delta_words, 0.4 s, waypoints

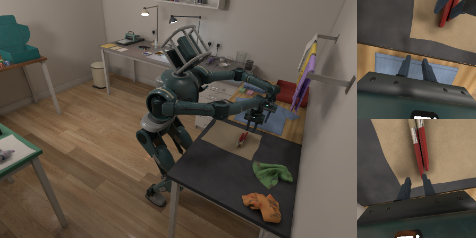R 507 765 1042, 2 100 2, -85 1 52, 30. L 608 746 1130, -11 98 -18, -86 0 52, 30. Base. Camera 1592, 4 57 82, 100 -6 0

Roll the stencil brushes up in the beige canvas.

R left 12 down 16 near 142 tipaway 9 ccw 1 tipright 5 L left 44 down 36 near 112 tipaway 0 B500500500
